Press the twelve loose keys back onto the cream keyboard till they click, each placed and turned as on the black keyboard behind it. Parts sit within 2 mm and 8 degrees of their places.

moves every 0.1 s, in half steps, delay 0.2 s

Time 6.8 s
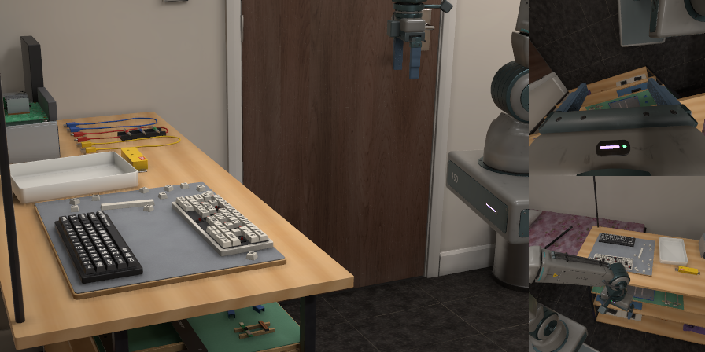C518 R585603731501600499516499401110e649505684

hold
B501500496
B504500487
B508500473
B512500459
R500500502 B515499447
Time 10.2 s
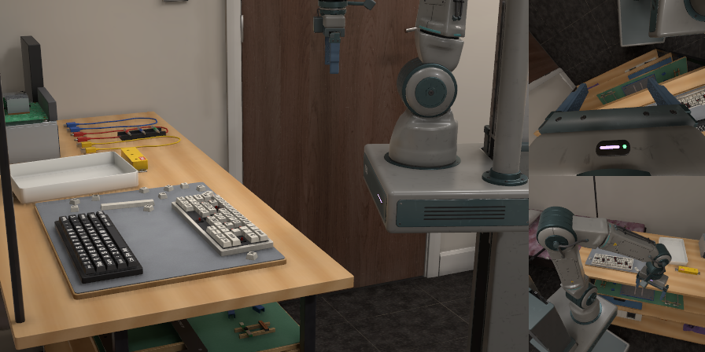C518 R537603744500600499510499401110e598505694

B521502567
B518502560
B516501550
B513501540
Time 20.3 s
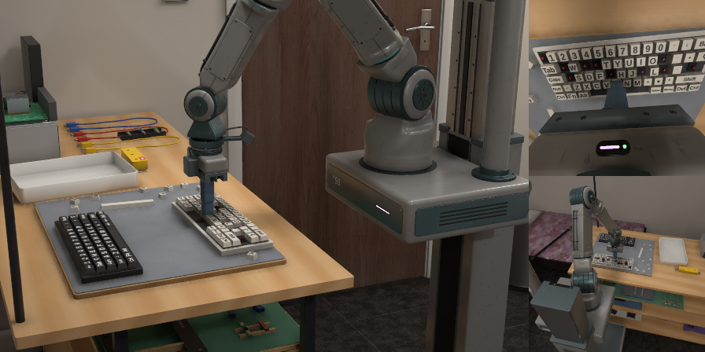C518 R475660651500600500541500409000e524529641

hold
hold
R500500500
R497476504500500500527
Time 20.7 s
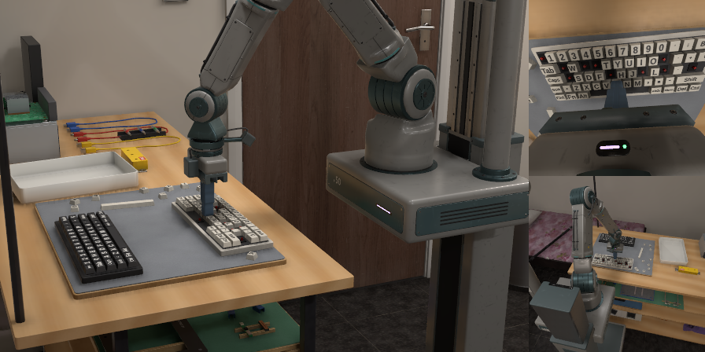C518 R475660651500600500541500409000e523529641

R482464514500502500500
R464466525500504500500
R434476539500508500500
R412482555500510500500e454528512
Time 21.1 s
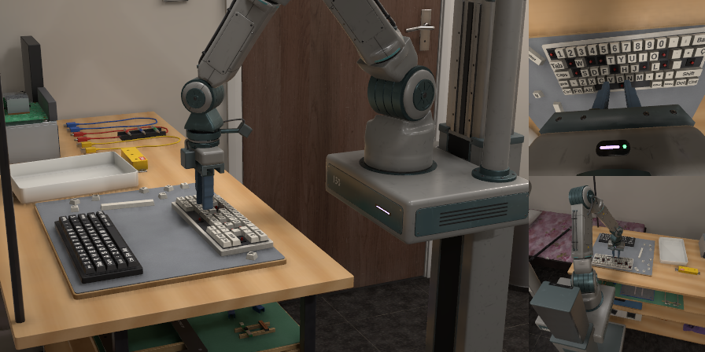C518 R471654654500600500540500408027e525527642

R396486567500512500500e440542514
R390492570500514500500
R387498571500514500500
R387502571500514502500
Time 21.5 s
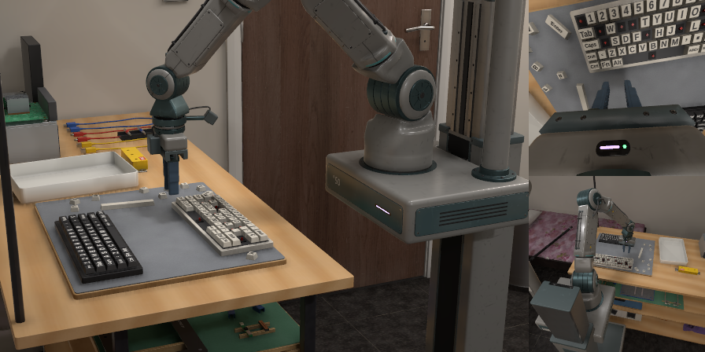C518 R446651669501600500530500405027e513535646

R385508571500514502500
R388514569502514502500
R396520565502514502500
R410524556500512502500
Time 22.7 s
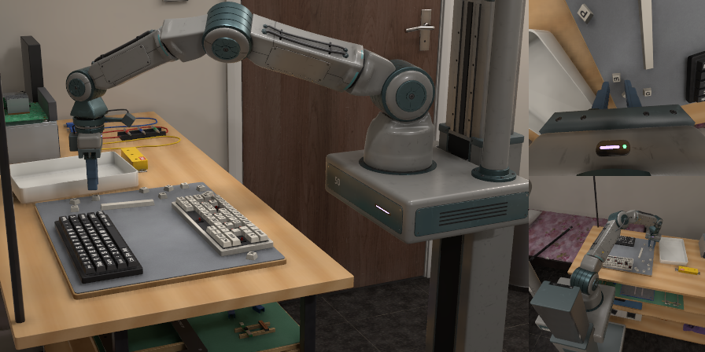C518 R408659691500600500514500401027e486568665

R500516500e495514495
R498530502
R498532502
R500524502
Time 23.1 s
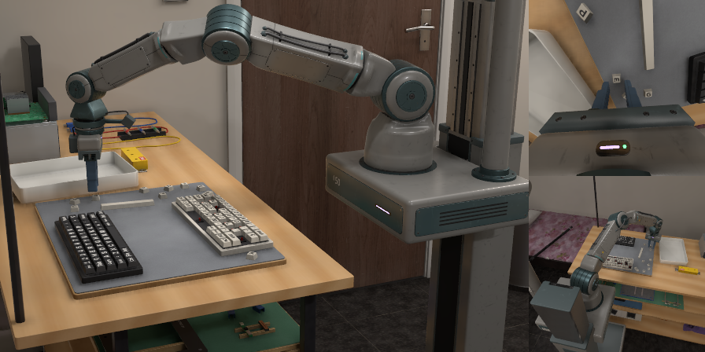C518 R408662691500600500514500401027e485571665

R500514500
R500506500500500500473
hold
hold
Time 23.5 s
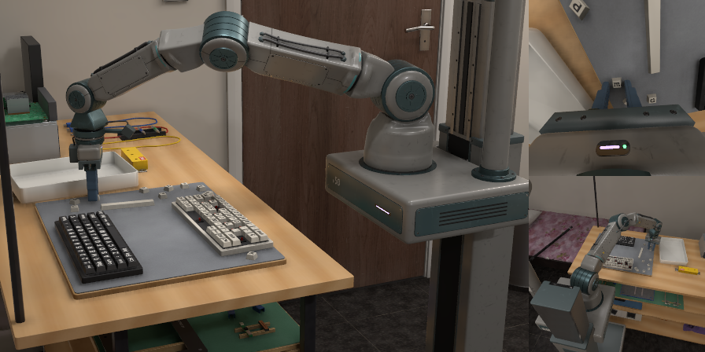C518 R407666691500600500514500401026e484573665

hold
R500498500
R500484500
R502468498500498500500
R519448493500486500500
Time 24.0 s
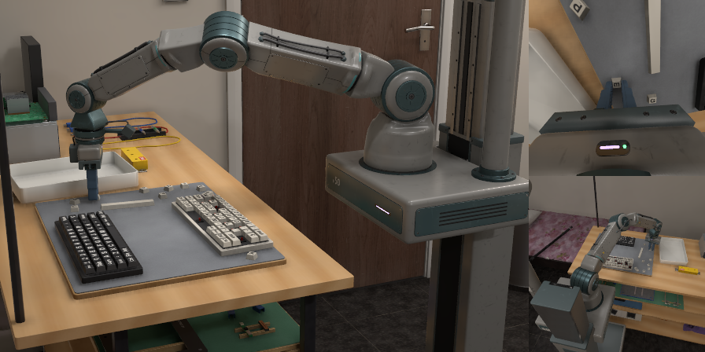C518 R407663691500600500514500401016e484572665

R543440484500470500500
R571450471500448500500
R594470464500430498500
R609484458502418498500e564404474
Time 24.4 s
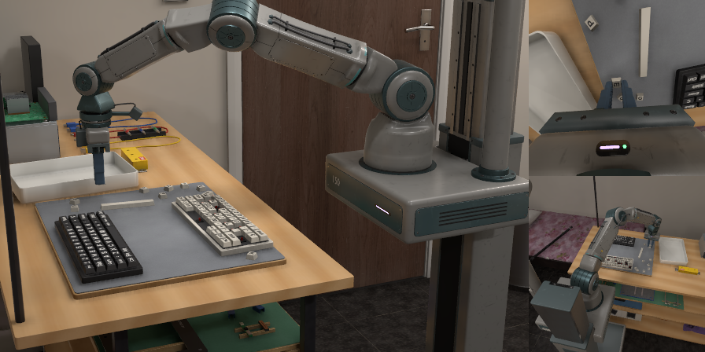C518 R416653688499600500536500407016e491557662

R617488455502410498500e569408481
R621494454500408498500
R621500454500408498500
R621506454500408498500
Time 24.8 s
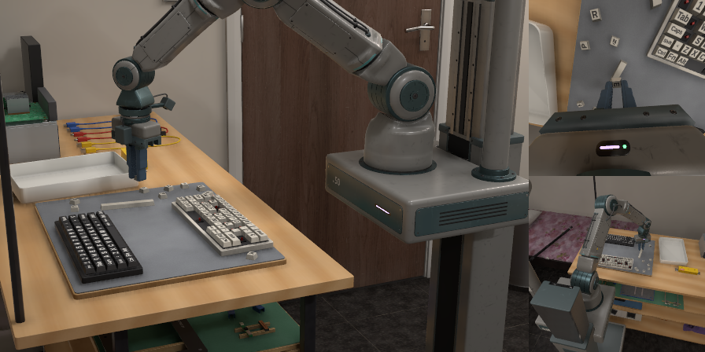C518 R441651679499600500585501448016e507536659

R619508454500410498500
R611514459500416498500
R598518463500426498500
R573522472500444498500
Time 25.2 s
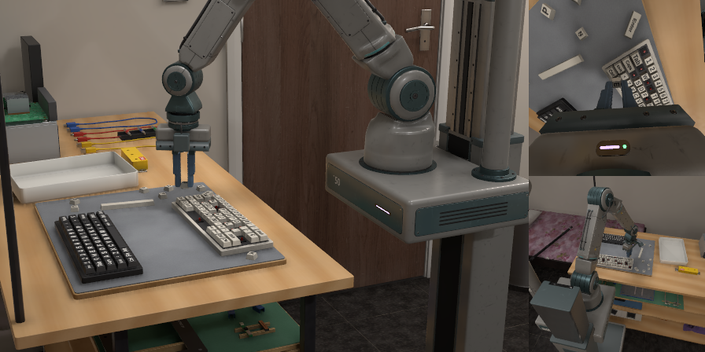C518 R470653669500600500598500520016e520523663

R547522482500464498500
R521514491500482500500
hold
hold
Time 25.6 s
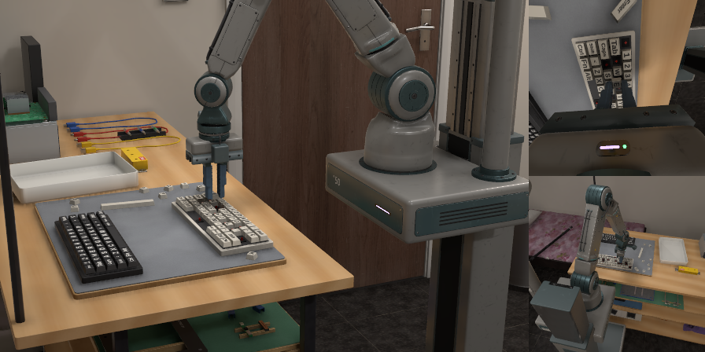C518 R479657666500600500591500543016e522521664

hold
R500510500500502500500e493506491
R502520500
R502518498
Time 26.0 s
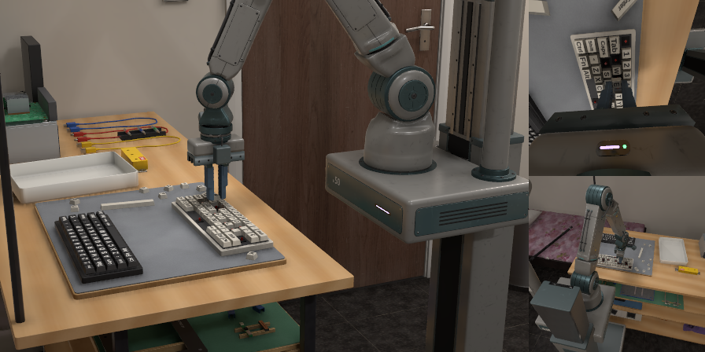C518 R479658666500600500591500542016e522522664

R500510500500502500510
R500504500500502500507
hold
hold
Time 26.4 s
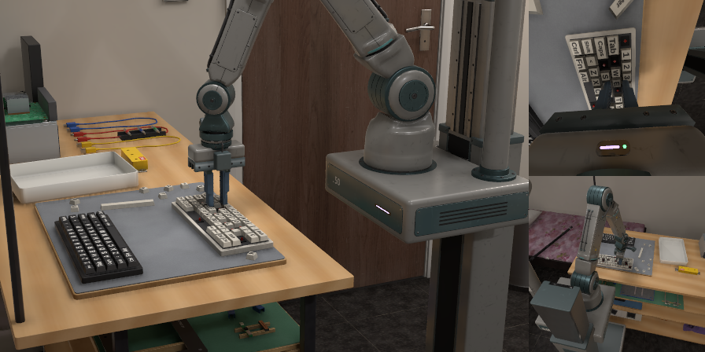C518 R479660666500600500591500541026e520523663

hold
R499494504
R497488506
R497490506
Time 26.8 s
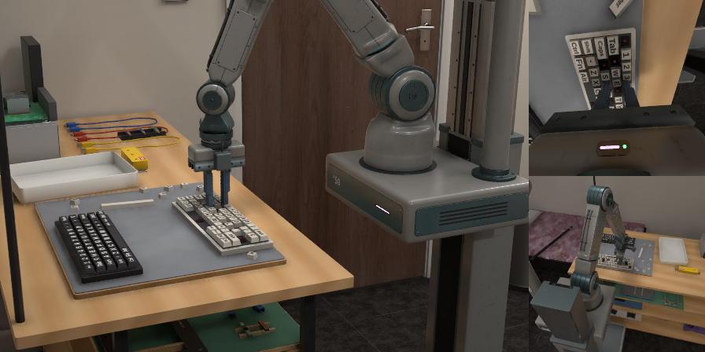C518 R479659667500600500591500541023e520523663

hold
hold
hold
R500500500500500500477
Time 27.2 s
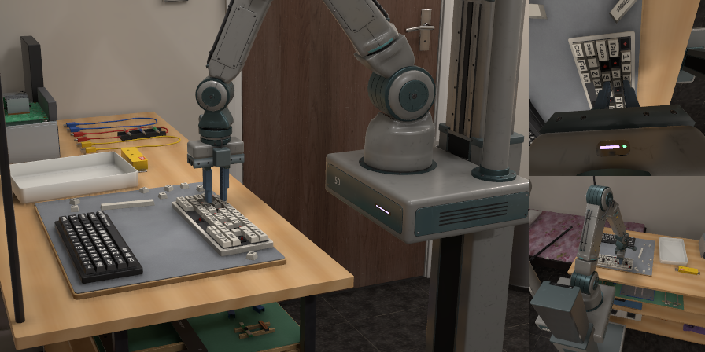C518 R479658667500600500591500541023e521522664

hold
hold
hold
hold
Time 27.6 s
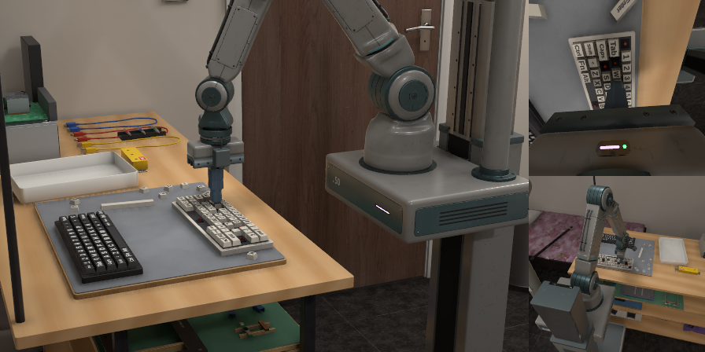C518 R479658667500600500591500541000e521522664

R502504500
R502508498
R500508498
R500504500
R500502500500508500500
R500502500500514500500
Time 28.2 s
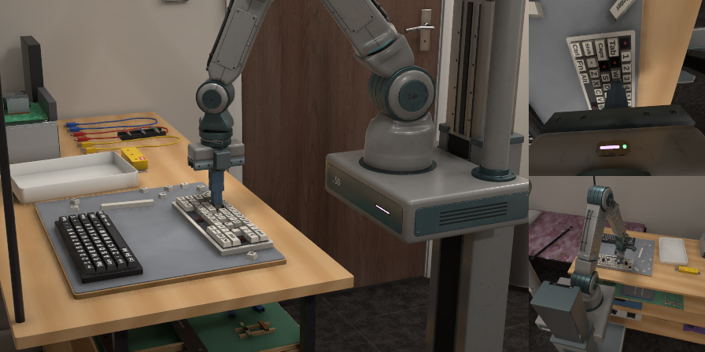C518 R479660667500600500591500541000e520523664

R500504500500512500500
R500508500
R500518500
R500530500
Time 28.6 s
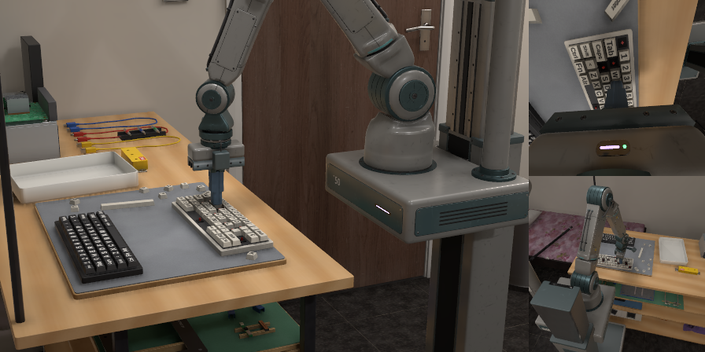C518 R479660667500600500594500534000e520523663

R500530500
hold
hold
R500502500
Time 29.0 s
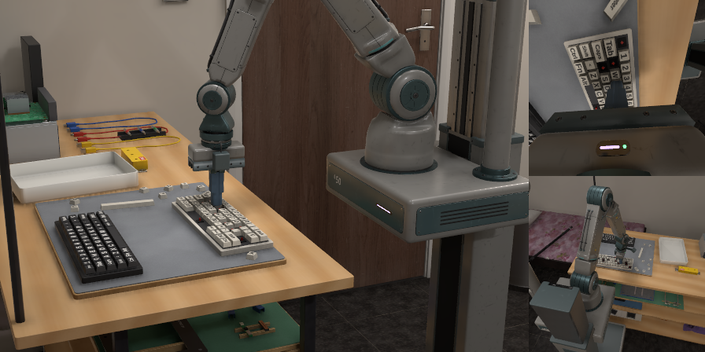C518 R479660667499600500594501534000e519523663

R499478504500500498527
R493464521
R482466544500498500500
R466478572500496500500
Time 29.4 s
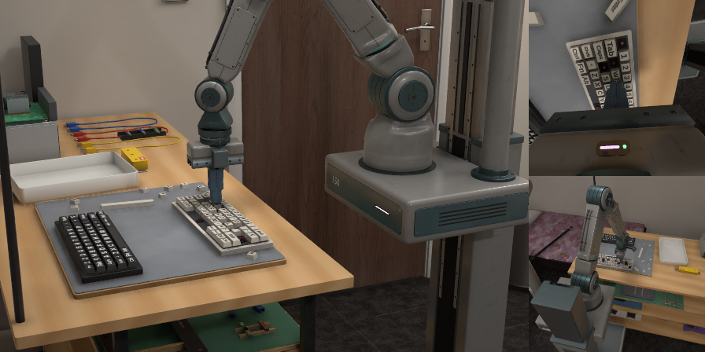C518 R478656668500600500594500534027e522521664

R454486597500496500500e480508544
R450496614500494500500
R447504620500494500500
R450512614500496500500
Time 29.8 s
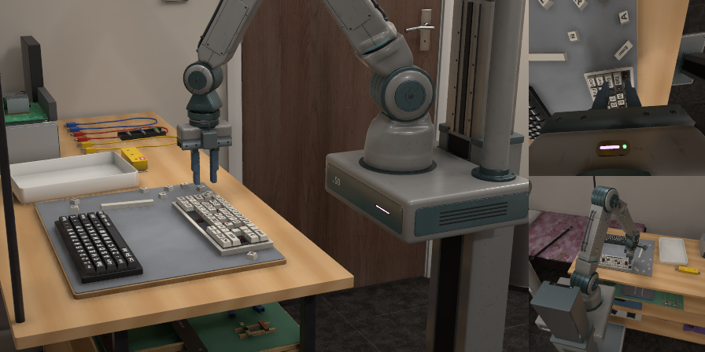C518 R467653691500600500593500538027e518523674

R456518601502496500500
R468524574
R477526547500498500500
R491516523
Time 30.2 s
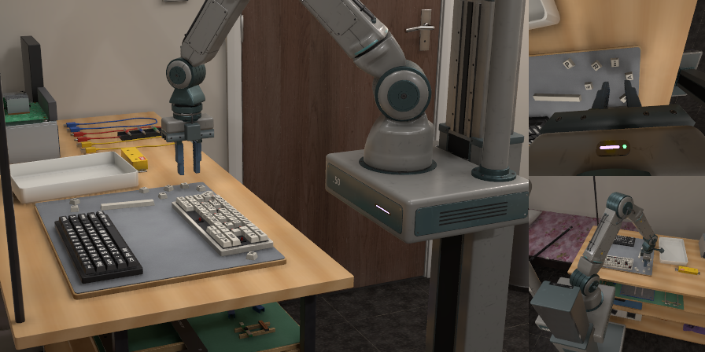C518 R459657709500600500592500540027e510530686

R497506506
R500500500502500502500
hold
hold
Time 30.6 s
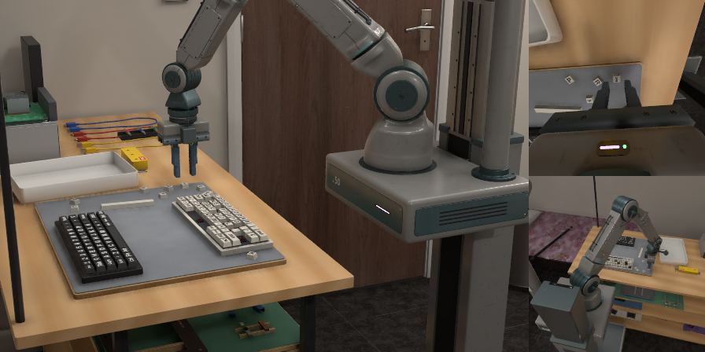C518 R457659712500600500591500541027e508532688

R500514498e491510495
R501528496
R499532496
R500524498
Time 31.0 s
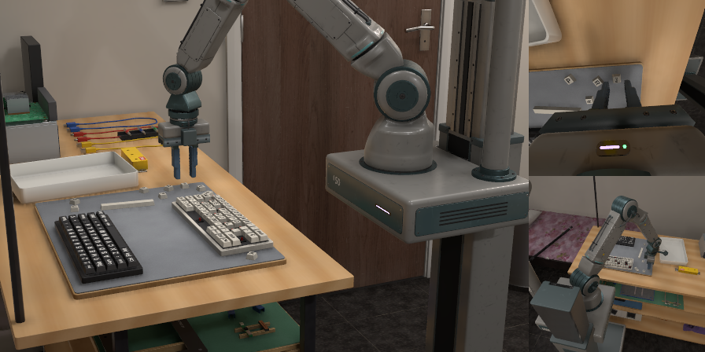C518 R457662711500600500591500540027e507534688

R500514500
R500506500500500500473
R500502500
hold
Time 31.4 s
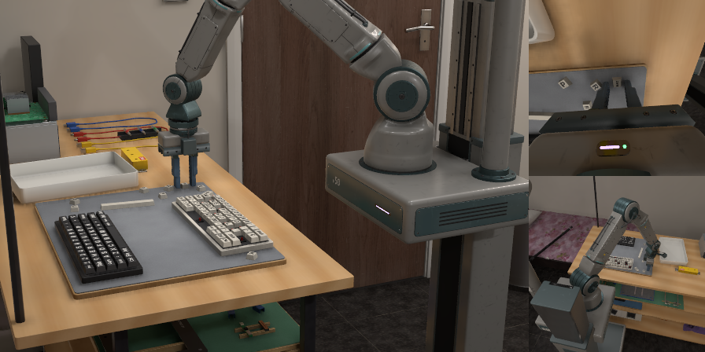C518 R457665711500600500591500540015e505536688

hold
R500498500
R500486500
R502470500500502500500
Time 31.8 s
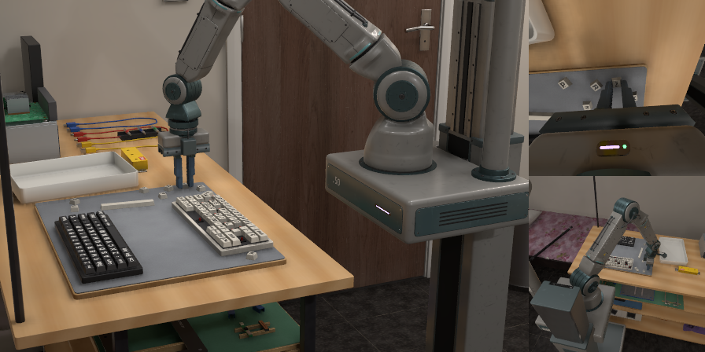C518 R457665711500600500591500540015e505536688

R505456495500514500500
R505450491500530500500
R510464485500550500500
R513482480498566500500
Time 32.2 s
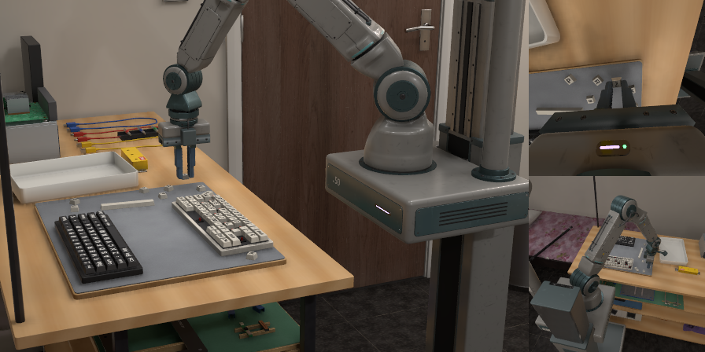C518 R458656710500600500597500525015e509531685

R515492476500578500500e504494454
R518494474500586500500e503496448
R518494472500588500500e505496450
R518494474500588500500e506496454
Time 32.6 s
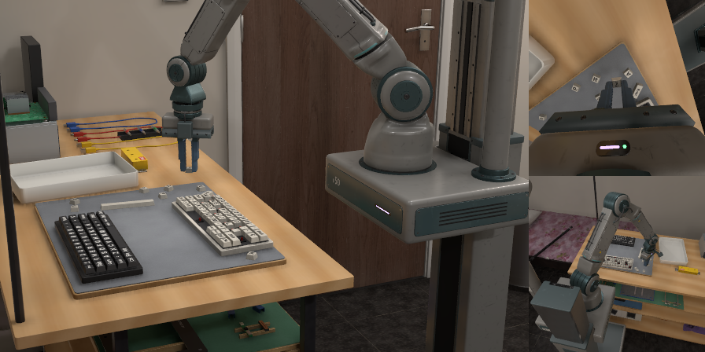C518 R461654705500600500596500474015e511529676

R518496474500588500500e506498454
R518498472500588500500e506500454
R518500472498588500500e506502454
R518500474498588502500e506504454
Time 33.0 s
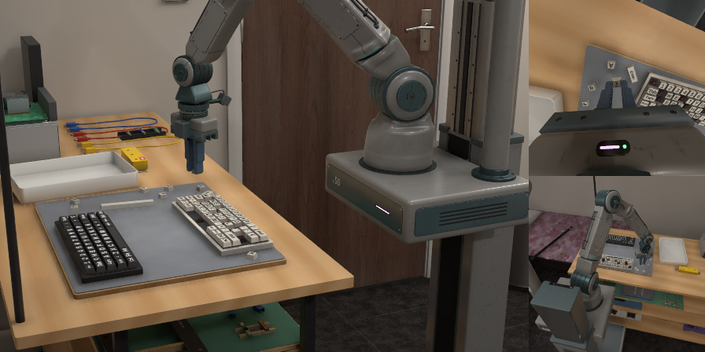C518 R466653699500600500552500415015e513528666

R518502474500588500500e506504454
R518502474500588500500e504506454
R518504474500588500500
R516504474500588500500
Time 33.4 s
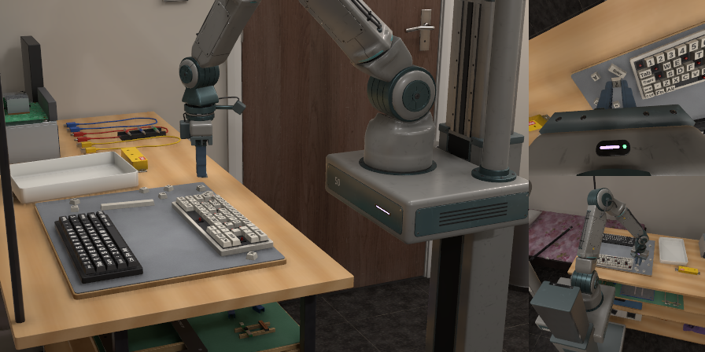C518 R469653694500600500496500400015e515529656

R518506474500588500500
R518508474500588502500
R517508476500582502500e506516454
R513508480500570500500
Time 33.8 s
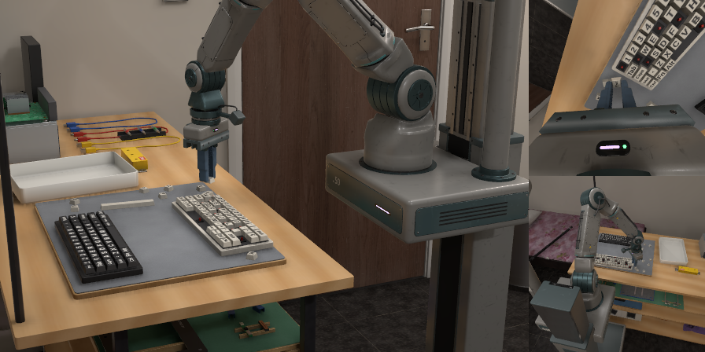C518 R474655688500600500429500429015e516531647

R510510483498552500500
R507508491500534500500
R505504497500518500500
R500502498
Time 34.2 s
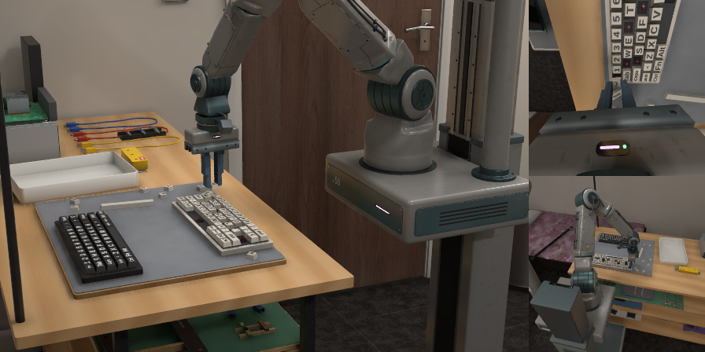C518 R476656685500600500409500458015e517534640

hold
hold
R498504502
R497510504
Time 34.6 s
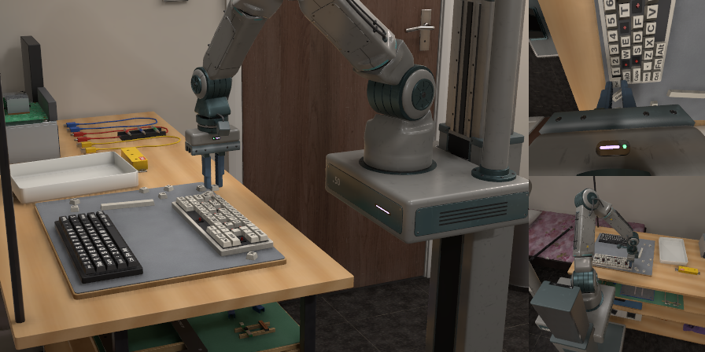C518 R476656685500600500409500459015e517535640

R497514504
R500514502
R500510500
R500508500500500500510
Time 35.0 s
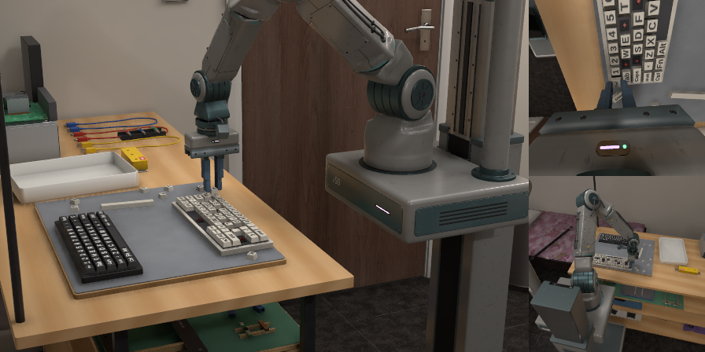C518 R475659686500600500409500459015e515536640

R500504500500500500507
R500500498
R503494496
R505488493
